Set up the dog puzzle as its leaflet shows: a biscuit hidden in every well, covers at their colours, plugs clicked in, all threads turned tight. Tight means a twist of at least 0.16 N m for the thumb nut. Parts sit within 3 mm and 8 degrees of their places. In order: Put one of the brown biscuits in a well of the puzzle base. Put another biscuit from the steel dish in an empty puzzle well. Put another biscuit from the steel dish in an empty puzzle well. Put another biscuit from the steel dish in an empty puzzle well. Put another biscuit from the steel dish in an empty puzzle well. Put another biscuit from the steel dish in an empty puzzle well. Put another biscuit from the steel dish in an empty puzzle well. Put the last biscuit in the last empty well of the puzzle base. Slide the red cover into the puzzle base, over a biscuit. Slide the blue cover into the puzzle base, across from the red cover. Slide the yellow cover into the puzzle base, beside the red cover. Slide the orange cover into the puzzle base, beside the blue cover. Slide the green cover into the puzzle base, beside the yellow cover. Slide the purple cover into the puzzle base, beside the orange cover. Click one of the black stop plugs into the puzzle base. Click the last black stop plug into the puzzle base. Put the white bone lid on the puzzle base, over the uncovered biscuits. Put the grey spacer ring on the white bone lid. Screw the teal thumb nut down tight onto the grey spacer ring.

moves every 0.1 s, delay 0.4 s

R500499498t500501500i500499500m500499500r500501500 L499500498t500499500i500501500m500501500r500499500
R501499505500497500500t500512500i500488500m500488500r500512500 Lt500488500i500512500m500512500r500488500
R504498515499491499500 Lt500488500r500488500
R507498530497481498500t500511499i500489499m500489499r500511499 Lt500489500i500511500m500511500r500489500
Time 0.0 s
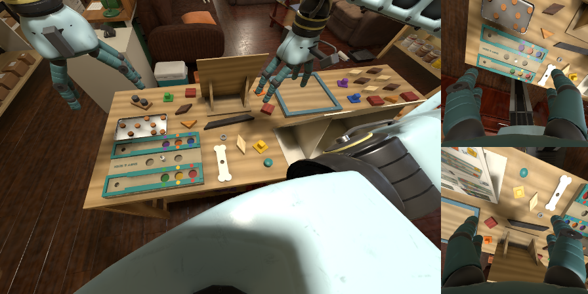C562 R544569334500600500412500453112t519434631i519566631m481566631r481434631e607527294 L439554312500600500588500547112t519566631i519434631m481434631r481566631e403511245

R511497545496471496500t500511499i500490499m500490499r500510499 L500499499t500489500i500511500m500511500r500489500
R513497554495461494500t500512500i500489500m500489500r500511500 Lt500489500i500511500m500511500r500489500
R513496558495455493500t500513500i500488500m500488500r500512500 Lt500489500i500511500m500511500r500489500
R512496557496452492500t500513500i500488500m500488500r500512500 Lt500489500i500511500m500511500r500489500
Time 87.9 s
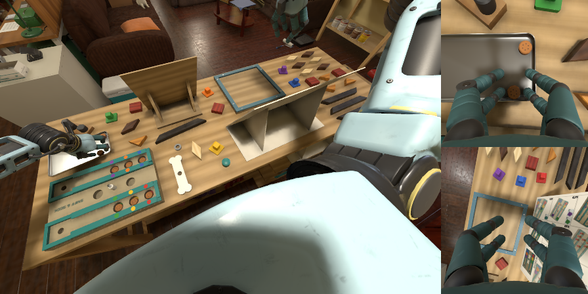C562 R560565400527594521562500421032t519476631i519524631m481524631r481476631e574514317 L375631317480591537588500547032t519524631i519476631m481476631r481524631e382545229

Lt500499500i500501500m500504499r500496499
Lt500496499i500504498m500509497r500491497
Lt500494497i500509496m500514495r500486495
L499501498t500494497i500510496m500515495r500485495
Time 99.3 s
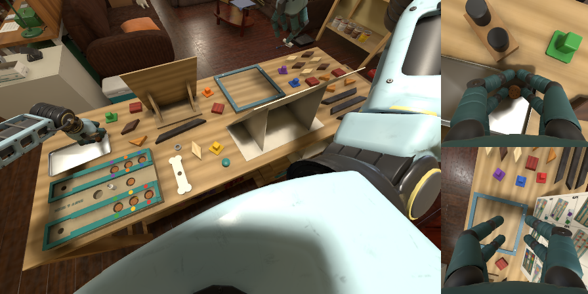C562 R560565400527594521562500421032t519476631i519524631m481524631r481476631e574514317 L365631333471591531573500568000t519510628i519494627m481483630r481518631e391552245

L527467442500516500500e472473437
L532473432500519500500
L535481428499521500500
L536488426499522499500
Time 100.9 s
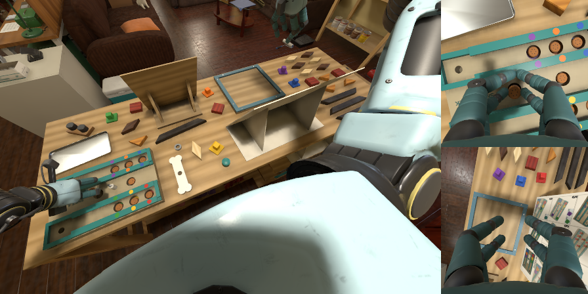C562 R560565400527594521562500421032t519476631i519524631m481524631r481476631e574515317 L394621275492590542598500517000t519509628i519494627m481483631r481518631e383550179

hold
hold
hold
hold
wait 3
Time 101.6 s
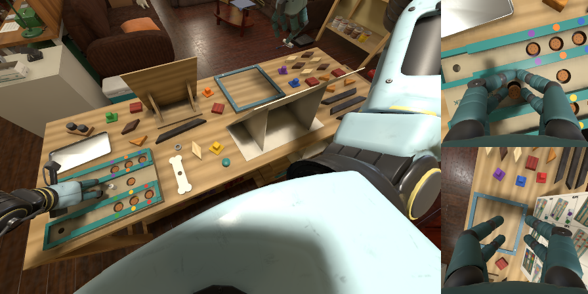C562 R560565400527594521562500421032t519476631i519524631m481524631r481476631e574515317 L394621275492590542599500517000t519509628i519494627m481483631r481518631e383550179

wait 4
L500505499
L500510500500501499500t500503501i500497501m500509497r500491497
L500511500t500509502i500490503m500501499r500498499
L499508500t500513502i500483504m500495500r500505500
L500504500500500500500t500511501i500485503m500494500r500506500
Lt500507501m500494501r500506501
Lm500497501r500503501
L500498499m500499500r500501500
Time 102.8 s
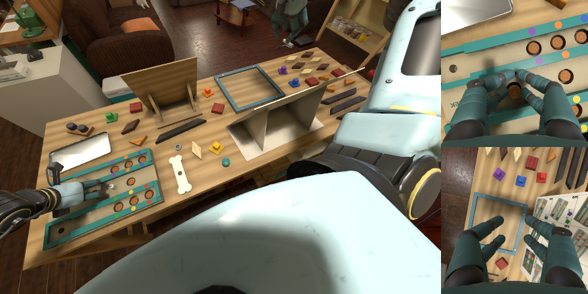C562 R560565400527594521562500421032t519476631i519524631m481524631r481476631e574515317 L394624275493591542599500516010t519515630i519489629m481481631r481519631e383550181

L500491499
L499481502
L492472513
L483468527
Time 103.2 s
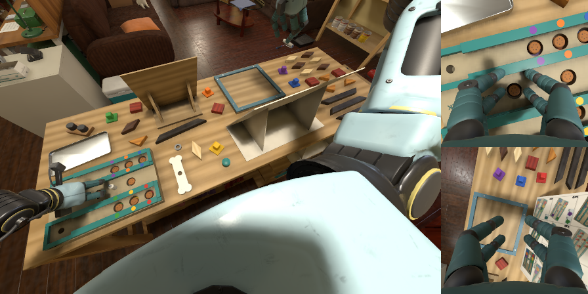C562 R560565400527594521562500421032t519476631i519524631m481524631r481476631e574515317 L394625275493591542599500516031t519524631i519477631m481476631r481524631e382550181

L474470542
L468475551
L469480551
L473484545
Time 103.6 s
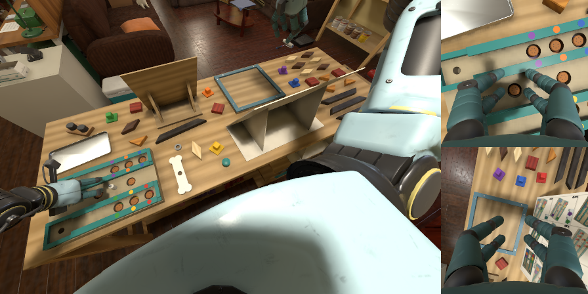C562 R560565400527594521562500421032t519476631i519524631m481524631r481476631e574515317 L392619277493591542599500517032t519524631i519477631m481476631r481524631e382548183

L479488534
L485491524
L491495513
L496497506501499501500
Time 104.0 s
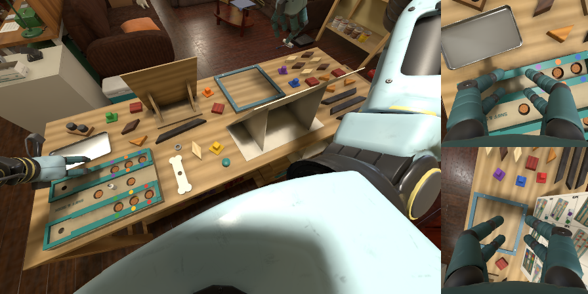C562 R560566400527594521562500421032t519476631i519524631m481524631r481476631e574515317 L382611293494591541599499516032t519524631i519477631m481476631r481524631e379544197

hold
hold
hold
hold
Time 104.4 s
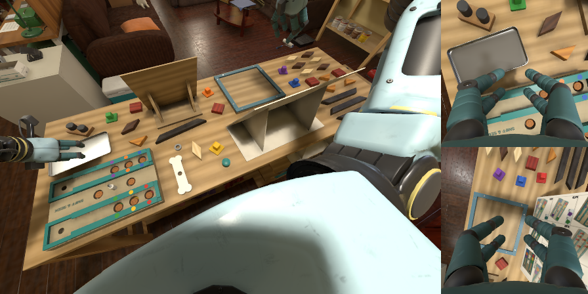C562 R560565400527594521562500421032t519476631i519524631m481524631r481476631e574514317 L377608301494591541599499516032t519524631i519477631m481476631r481524631e378542203

hold
hold
R501500499
hold
hold
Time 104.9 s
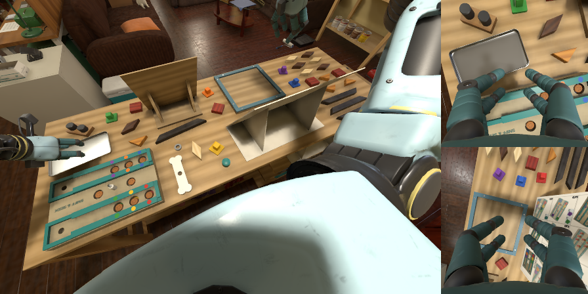C562 R560566400527594521562500421032t519476631i519524631m481524631r481476631e574515317 L377608302493591542599500517032t519524631i519477631m481476631r481524631e378542203

B500497500
B499489500
B498477500
B497465500
B497455500
B497448500
B496443500
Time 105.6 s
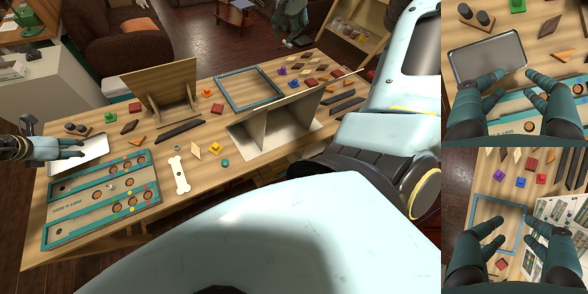C562 R561565400528594522562500421032t519476631i519524631m481524631r481476631e576515318 L378609302493590542599499517032t519524631i519477631m481476631r481524631e380542204

B495441500
B496441500
B496445499
B496451499
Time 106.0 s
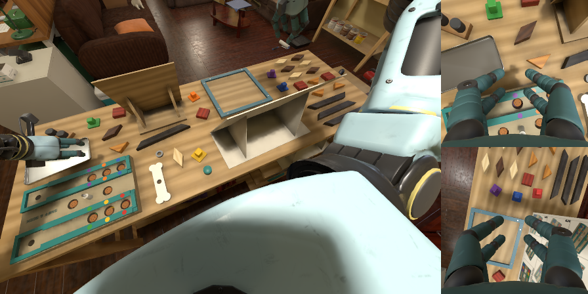C562 R561566400527594521562500421032t519476631i519524631m481524631r481476631e574515317 L377608302493591542599500517032t519524631i519477631m481476631r481524631e378542203

B497459500
B498469500
B499481500
hold
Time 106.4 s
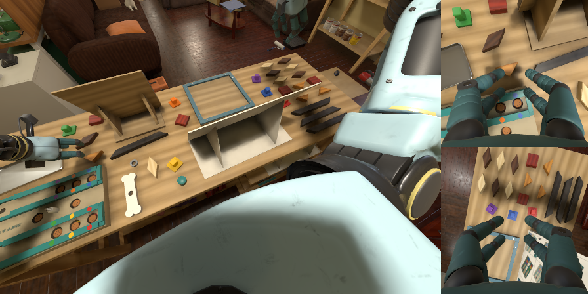C562 R560566400527594521562500421032t519476631i519524631m481524631r481476631e573515316 L377608302492591542599500517032t519524631i519477631m481476631r481524631e377542203

hold
hold
hold
hold
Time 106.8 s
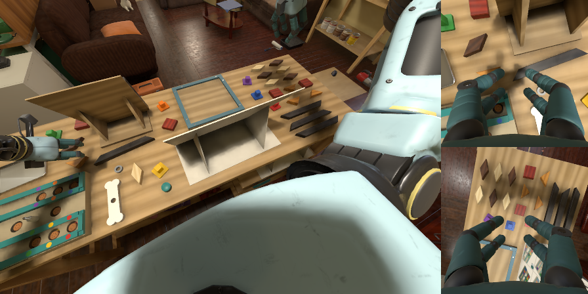C562 R559566400527594521562500421032t519476631i519524631m481524631r481476631e572514316 L376608301492591542599500517032t519524631i519477631m481476631r481524631e377542202

hold
hold
hold
hold
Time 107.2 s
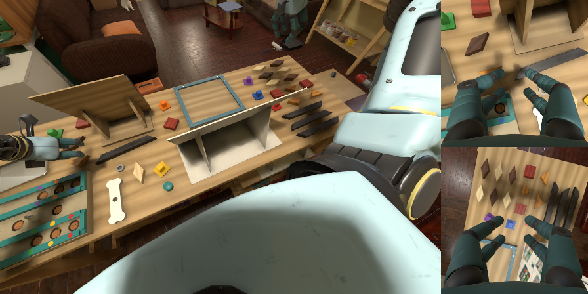C562 R560565400527594521562500421032t519476631i519524631m481524631r481476631e575515317 L377608302493591542599500517032t519524631i519477631m481476631r481524631e379542204

hold
hold
hold
R503510496500494500500
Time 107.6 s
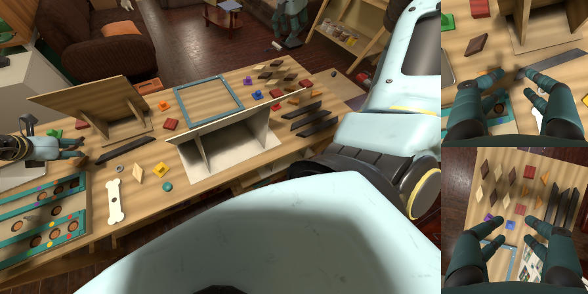C562 R560566400527594521562500421032t519476631i519524631m481524631r481476631e574515317 L377608302493591542599500517032t519524631i519477631m481476631r481524631e378542203

R505522493500487500500
R508538489500476500500
R509549487500465500500
R509556485500457501500
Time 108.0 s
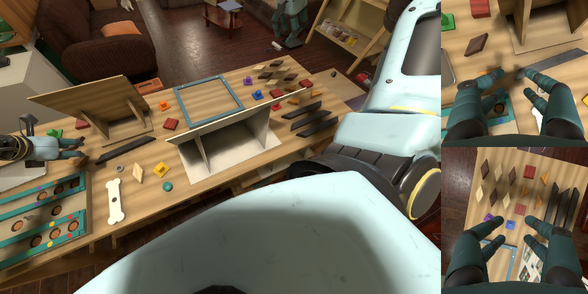C562 R560566400527594522563500422032t519476631i519524631m481524631r481476631e575515317 L377608302493591542599500517032t519524631i519477631m481476631r481524631e378542203

R508557484500452501500
R507556484500450501500
R506555483500450500500
R507556482500450500500
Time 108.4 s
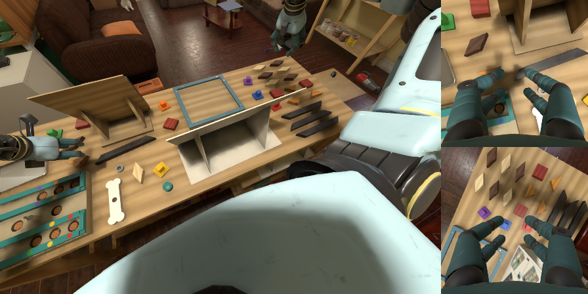C562 R563581397518594529586499448032t519475631i519524631m481524631r481476631e588520313 L377608302493591542599500517032t519524631i519477631m481476631r481524631e378542203

R507556482500451500500
R507556482500455501500
R507552483500460501500
R505543487501470500500
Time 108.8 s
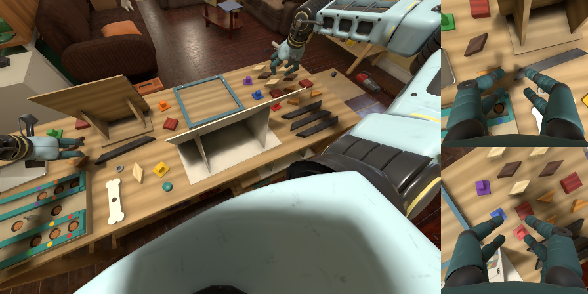C562 R565600392499594534600500504032t519475631i519524631m481524631r481476631e600533307 L377608302493591542599500517032t519524631i519477631m481476631r481524631e378542203

R504532491501479500500
R502519495
R501509497500495500500
R500502498500498500500
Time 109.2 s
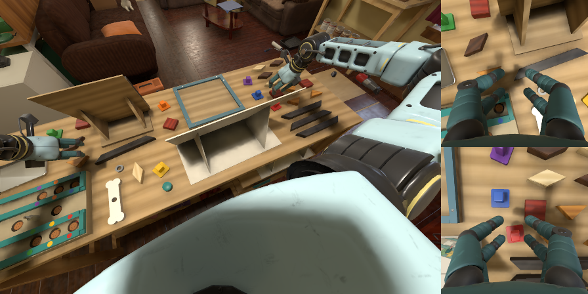C562 R566618387483594529587500549032t519475631i519524631m481524631r481476631e604543304 L377608302493591542599500517032t519524631i519477631m481476631r481524631e378542204

hold
hold
hold
hold
